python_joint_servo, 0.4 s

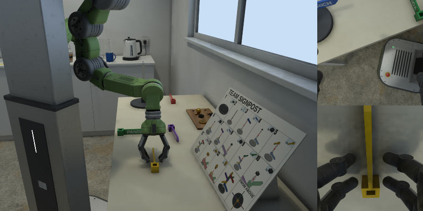R joints 90 -49 35 100 13 -92 -2, 19 -406 25, -25 -16 -96, 53 -85 0, 33, tips 19 -25 147, 18 24 147, -18 25 147, -18 -25 146. L joints 4 -53 56 119 92 -147 82, 301 86 255, 13 -50 -86, -98 -21 -3, 126, tips 18 74 147, 18 -74 147, -18 -74 147, -18 74 147. Torso joints 780. Base. Camera -703 -805 538, 83 44 -34, 47 -88 0
right.servo_j([1.568, -0.859, 0.615, 1.741, 0.220, -1.601, -0.038])
right.gripper.move(0.033)
right.move_thumb(0.019, -0.025, 0.147)
right.move_index(0.018, 0.024, 0.147)
right.move_middle(-0.018, 0.025, 0.147)
right.move_ring(-0.018, -0.025, 0.146)
left.servo_j([0.074, -0.928, 0.983, 2.075, 1.611, -2.562, 1.430])
left.gripper.move(0.126)
left.move_thumb(0.018, 0.074, 0.147)
left.move_index(0.018, -0.074, 0.147)
left.move_middle(-0.018, -0.074, 0.147)
left.move_ring(-0.018, 0.074, 0.147)
torso.move(0.780)
base.move(0.000, 0.000, 0.000)

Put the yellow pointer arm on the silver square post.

right.servo_j([1.569, -0.853, 0.606, 1.731, 0.213, -1.584, -0.043])
right.gripper.move(0.026)
right.move_thumb(0.019, -0.020, 0.147)
right.move_index(0.018, 0.019, 0.147)
right.move_middle(-0.018, 0.020, 0.147)
right.move_ring(-0.018, -0.020, 0.146)
